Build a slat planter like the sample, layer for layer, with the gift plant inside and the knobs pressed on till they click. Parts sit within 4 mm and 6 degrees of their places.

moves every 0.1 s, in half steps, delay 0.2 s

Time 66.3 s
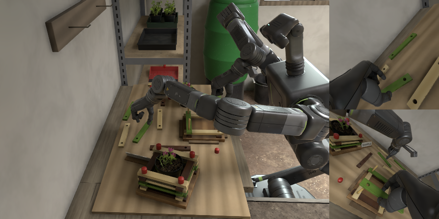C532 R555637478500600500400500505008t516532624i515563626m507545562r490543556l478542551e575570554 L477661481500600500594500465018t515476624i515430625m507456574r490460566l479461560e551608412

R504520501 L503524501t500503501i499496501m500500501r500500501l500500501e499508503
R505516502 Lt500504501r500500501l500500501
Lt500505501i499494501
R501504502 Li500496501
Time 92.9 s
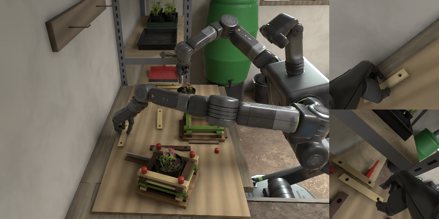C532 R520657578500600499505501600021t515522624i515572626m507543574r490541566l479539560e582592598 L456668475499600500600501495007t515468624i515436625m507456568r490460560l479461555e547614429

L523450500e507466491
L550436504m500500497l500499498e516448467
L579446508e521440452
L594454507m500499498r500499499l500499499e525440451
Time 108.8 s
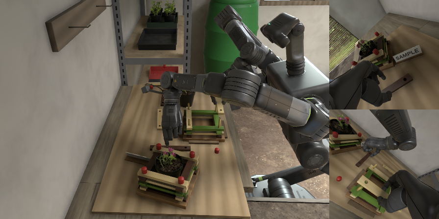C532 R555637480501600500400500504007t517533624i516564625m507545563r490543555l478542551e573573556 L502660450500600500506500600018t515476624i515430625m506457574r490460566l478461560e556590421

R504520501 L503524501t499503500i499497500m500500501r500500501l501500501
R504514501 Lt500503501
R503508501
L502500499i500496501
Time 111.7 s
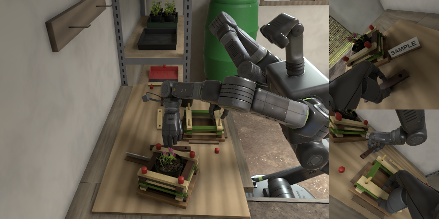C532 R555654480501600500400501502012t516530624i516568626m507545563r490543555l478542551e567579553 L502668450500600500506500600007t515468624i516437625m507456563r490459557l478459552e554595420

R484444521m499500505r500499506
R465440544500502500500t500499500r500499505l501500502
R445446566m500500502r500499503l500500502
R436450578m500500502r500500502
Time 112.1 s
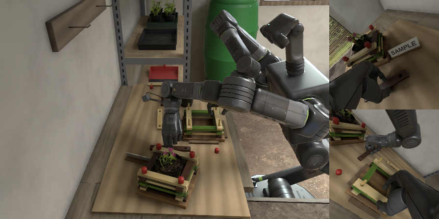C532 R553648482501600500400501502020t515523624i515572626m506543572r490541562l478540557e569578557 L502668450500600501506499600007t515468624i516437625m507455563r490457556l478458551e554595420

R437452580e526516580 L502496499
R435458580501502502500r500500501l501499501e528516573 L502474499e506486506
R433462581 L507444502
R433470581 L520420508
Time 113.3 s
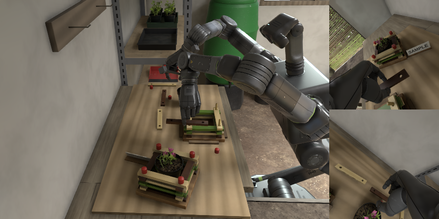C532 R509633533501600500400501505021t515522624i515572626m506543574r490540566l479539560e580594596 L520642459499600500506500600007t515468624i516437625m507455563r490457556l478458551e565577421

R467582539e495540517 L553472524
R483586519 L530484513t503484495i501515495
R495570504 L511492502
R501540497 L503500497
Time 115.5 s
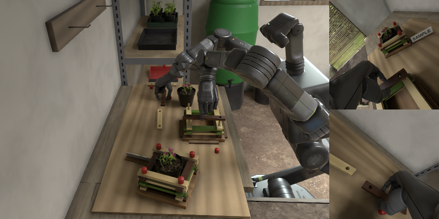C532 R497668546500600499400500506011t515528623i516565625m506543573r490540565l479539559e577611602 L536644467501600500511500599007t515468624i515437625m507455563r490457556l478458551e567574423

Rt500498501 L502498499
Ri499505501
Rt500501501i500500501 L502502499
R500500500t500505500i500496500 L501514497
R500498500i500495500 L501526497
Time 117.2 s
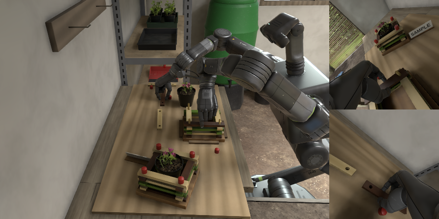C532 R497668546499600499400499506007t515532624i515563626m506544568r490540560l479540554e577611602 L536651467502600500511500599008t516468624i515436625m507455563r490457556l478458551e565577423

Rm500500497l500501499 Lt500502500i500499500
L501498497t500502500i500498500
Rm500501498r500501499l500501499 L501496497t500507500i500494500m500500502r500501501l500501501
Lt500507500i500494500m500501506r500501502l501503503
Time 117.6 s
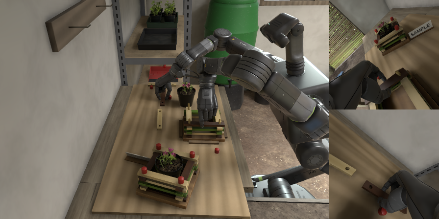C532 R497668546499600499400499506007t515532624i515563626m507544565r490541557l478540552e577611602 L536651467502600500511500599011t516471624i515434625m507455563r490457556l478458551e565577423

R504498499 L499492496500502500500i500496500m500502507r500502506l500501504
R504472499m500500499r499501499l500501499 L488478489500512500500m500501507r500501504l501501503
R505440496502502499500 L474464481501528502500m500500505r500501507l501500505
R507410491500506500500e504458488 L456462471501546502500r500501505e509496482
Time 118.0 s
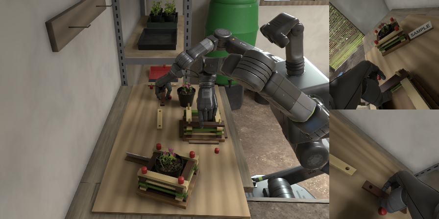C532 R497668546500600499400500506008t515531624i515563626m507545563r490542557l478541551e577611602 L536650466502600500513500599020t515478624i515428625m507457570r490459560l478460554e565577423

R515400482500512500500 L442470463500558500500r500501503l500500503
R523400469502526499500 L434474458501564502500r500500502l500500502
R533412454502540499500 L432474458501566502500m499500501r500500501
R544424440500550500500 L432476458501566502500
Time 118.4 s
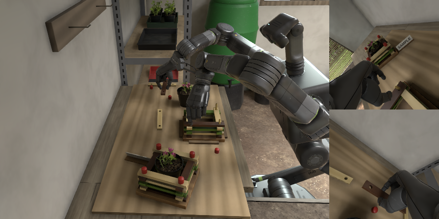C532 R499649544500600499401500513008t515531624i515563626m507545562r489542556l478542551e578603600 L525643460502600500546500589021t515478624i515428625m507457573r490460565l479461558e568576415

R553432433500560500500e477432423 L432474458501566502500e514526427
R556446429499564498500e477434411 L435474459501566502500e516526433
R557456427499566498500 L433474460501566502500e515532435
R555470428501564497500e482444396 L433476460503566501500e510538444
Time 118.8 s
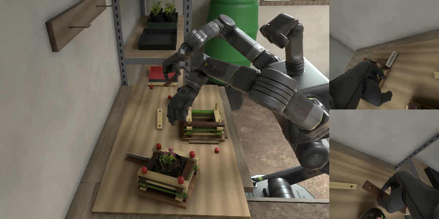C532 R509634531499600499414500550008t515531624i515563626m507545562r489542556l478542551e575590588 L510638451501600499583500556021t515478624i515428625m506457574r490460566l479461559e571580399

R555482428501564497500e492444388 L431474461503566501500
R557494427500566500500e502446385 L431474461501566502500
R556506429500566500500e499466390 L434476462501564502500
R554514432500564500500e490490400 L444476469503556501500
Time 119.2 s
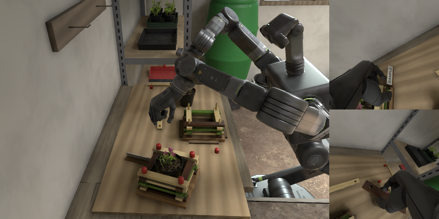C532 R521628516500600500447500585008t515531624i515563626m507545562r489542556l478542551e572577567 L495632442501600500599499511021t515478624i515428625m506457574r490460566l479461559e573587387

R553522435499562498500t503516495r500501500e483506410 L456482477503544501500
R548520443499554498500 L474488488501526502500
R539516454500544500500
R524508477500526500500e486518473
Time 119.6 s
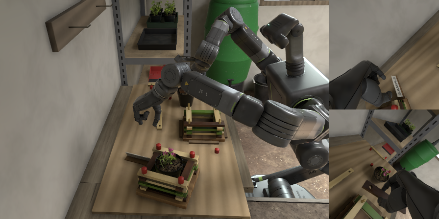C532 R532632501500600500491500600008t516531624i515563626m507545562r490543556l478542551e572573546 L484629436501600501597500474021t515478624i515428625m506457574r490460566l479461559e571594384

Re490514495
R501500504497500499500
R501498502
hold
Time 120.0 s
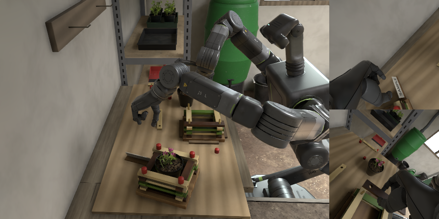C532 R536634496499600501507499600008t516531624i515563626m507545562r490543556l478542551e570575538 L484629435500600500596500472021t515478624i515428625m506457574r490460566l479461559e570595384

hold
R503498503 L503498503
R502500506
hold
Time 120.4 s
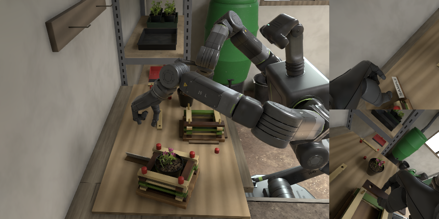C532 R536634496500600500506500600008t516531624i515563626m507545562r490543556l478542551e570575539 L484628435500600500596500472021t515478624i515428625m506457574r490460566l479461559e570595384

L503496503
Rt501516495i503482494
hold
R503510501499498498500
R503534501501496496500
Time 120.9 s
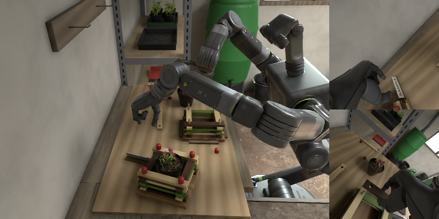C532 R536634496500600500506500600008t516531624i516563626m507545562r490543556l478542551e570575539 L484628436500600500596500472021t515478624i515428625m506457574r490460566l479461559e570595384

R501544502501496496500
R500536500
R503524501
R503518501
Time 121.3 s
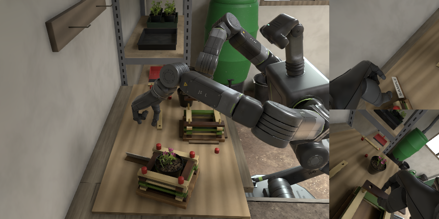C532 R536640496502600500504500600008t516531624i516562626m507545562r490543556l478542551e567578539 L484628436500600500596500472021t515478624i515428625m506457574r490460566l479461559e570595384

R503512503
hold
hold
R501498502
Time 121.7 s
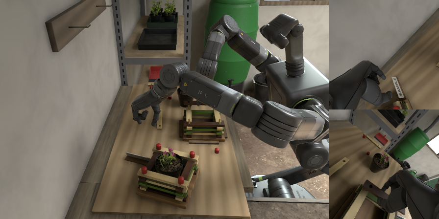C532 R536645496502600500504500600008t516531624i516562626m507545562r490543556l478542551e566580539 L484628436500600500596500472021t515478624i515428625m506457574r490460566l479461559e570595384

hold
R503506501
R503520501
R503528501
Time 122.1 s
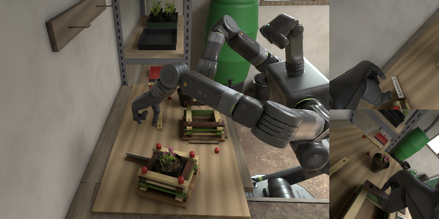C532 R536645496502600500504500600008t516531624i516562626m507545562r490543556l478542551e566580539 L484628436500600500596500472021t515478624i515428625m506457574r490460566l479461559e570595384

R501526502e494508496
R501518502
hold
hold
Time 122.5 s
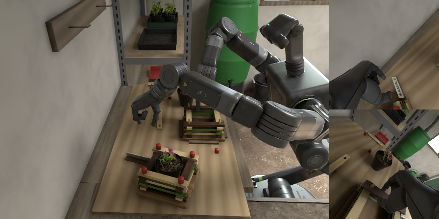C532 R536651496502600500504500600008t516531624i516562626m507545562r490543556l478542551e565582539 L484628436500600500596500472021t515478624i515428625m506457574r490460566l479461559e570595384

hold
Rt500508498i501491497
R503496501t501500500i500499500
Rt500499500i500501500
Rt500499500i500502500
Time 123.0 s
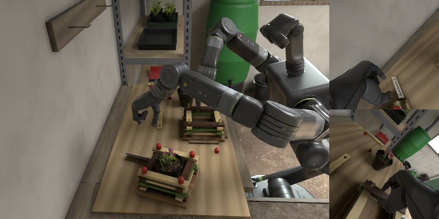C532 R536651496502600500504500600008t516531624i516562626m507545562r490543556l478542551e564582538 L484628436500600500596500472021t515478624i515428625m506457574r490460566l479461559e570595384

Rt500499500i500502500
Rt500498500i500502500
R503496503t500493500i500507500m500499504r500498503l501499503
R501490504t499494500m500499506r501497504l500499503
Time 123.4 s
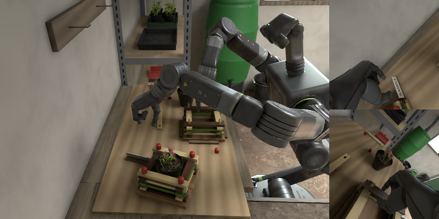C532 R536651496502600500504500600011t516529625i516565626m507545562r490543556l478542551e564582538 L484628436500600500596500472021t515478624i515428625m506457574r490460566l479461559e570595384

R500466506m500500507r500500505l501498506
R495440517m500500506r500500504l500499504
R483430542t500499500m500500505l500500503
R471436568m500500504r500500502l500500502e525470542 L503500508
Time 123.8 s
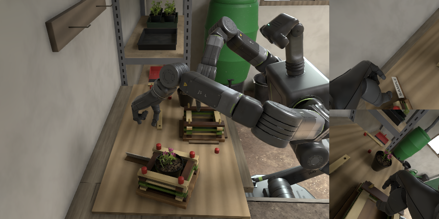C532 R536648496502600500504500600020t515523625i516572626m507544568r490541560l478540554e565581539 L484628436500600500596500472021t515478624i515428625m506457574r490460566l479461559e570595384

R460458586r500500502e527472546 L505510532500496500500
R457476594r500500502e517488553 L510522558500494500500
R454488599r500500502l501500501e506504559 L513530580498490501500
R455492601501500502500e502510561 L517536596498488501500
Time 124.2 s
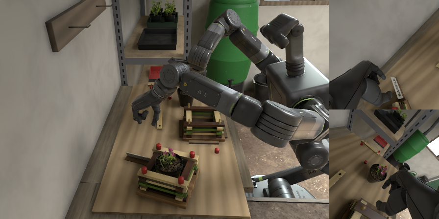C532 R529636509502600500504500600021t515522625i516572626m507544574r490541564l478540558e570575548 L484630438500600501596500473021t515478624i515428625m506457574r490460566l479461559e570595385

R455500601r500499501l500499501e501514557 L518538600500488500500
R456506598r500499501l500499501e501516551 L518538600500488500500
R456516596501502502500 L516540600500488500500
R455522594 L516538600500488500500
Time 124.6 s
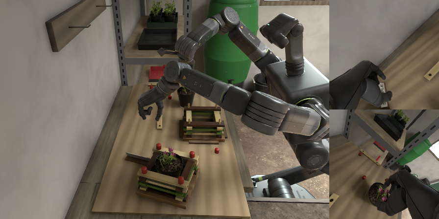C532 R519634530502600500504500600021t515522625i516572626m507544574r490541565l479540559e571576561 L487637457500600500598500481021t515478624i515428625m506457574r490460566l479461559e565592394

R457530594 L516538598500488500500
R459536593 L518538600501488502500e474500588
R460542591501500502500 L518538600501488502500e480500592
R461546588 L517538596500488500500
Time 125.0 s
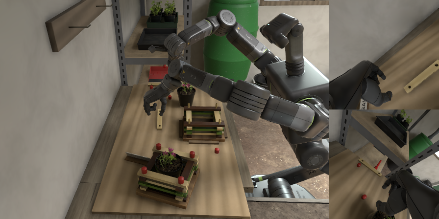C532 R508639551502600500505500600021t515522625i516572626m507544574r490540566l478539560e571581571 L490646479501600500600499490021t515478624i515428625m506457574r490460566l479461559e558592410

R460548586 L514534582500490500500
R459548582501502502500 L512526564500492500500
R465538570 L508512533
R474528554501500504500e486540515 L503500509
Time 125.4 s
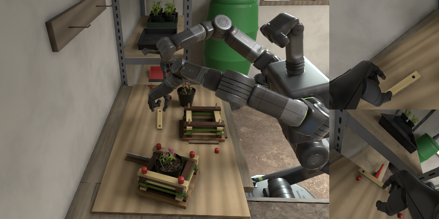C532 R499650570502600500505500600021t515522625i516572626m507544574r490540566l478539560e569589578 L493655499500600500600500499021t515478624i515428625m506457574r490460566l479461559e554593429

R487514530e490532514
Re493516505
Le501498504
L503500497
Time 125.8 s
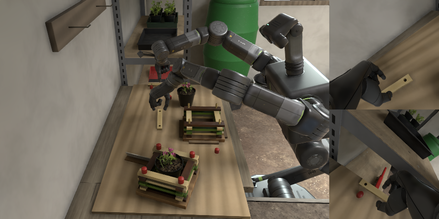C532 R493657583500600500506500600021t515522625i516572626m507544574r490540566l478539560e566597582 L493657504501600500600499500021t515478624i515428625m506457574r490460566l479461559e553595433

hold
hold
hold
L501498497
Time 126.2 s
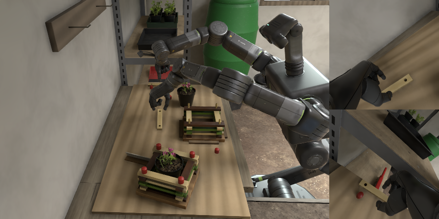C532 R493657583500600500505500600021t515522625i516572626m507544574r490540566l478539560e567597582 L493657504500600500600500500021t515478624i515428625m506457574r490460566l479461559e554594433

R502498495 L501498496
hold
hold
R501496497
hold
